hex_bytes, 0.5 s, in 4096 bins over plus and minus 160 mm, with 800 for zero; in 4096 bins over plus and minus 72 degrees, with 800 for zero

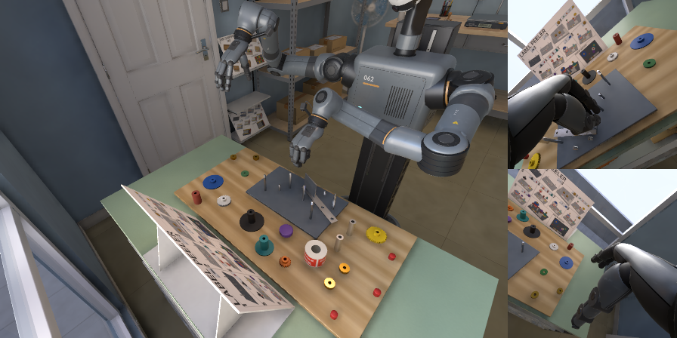R -82 336 903, 0 100 0, -71 0 -71, 96, tips 17 -13 122, 29 106 123, 6 107 125, -18 107 121. L 122 555 700, -4 100 -5, 70 7 71, 0, tips 17 -38 123, 24 -55 125, 6 -53 125, -13 -40 67. Base. Camera 662, -4 64 77, 100 6 0

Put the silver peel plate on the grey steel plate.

80080080080080080000080080080080080080080080080080080080069176B7B27CE80F91CC7B7FF84980C8017C07F48007A97FE800800800800800800
